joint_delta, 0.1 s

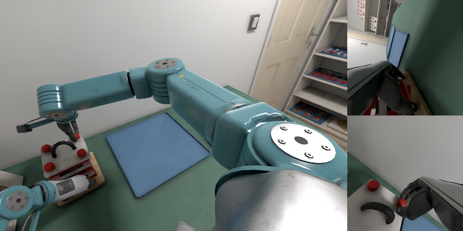R joints 96 36 -97 81 52 -75 84, 642 -260 147, 1 0 -100, 86 -51 1, 22, tips 15 28 124, 24 65 125, 6 65 125. L joints 72 -6 -85 50 92 -37 -82, 540 -167 23, 46 -22 -86, 40 92 -2, 47, tips 10 -5 123, 13 -89 125, 6 -43 73. Torso joints 290. Base. Head -59 37. Camera 118 -74 560, 41 -68 -60, -86 -52 0

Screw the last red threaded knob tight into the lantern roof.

R500571501521578678209502t500500500i500501500m500501500 L495495498485503495492499t505499501i503502500m500500499 B500500500 E501500
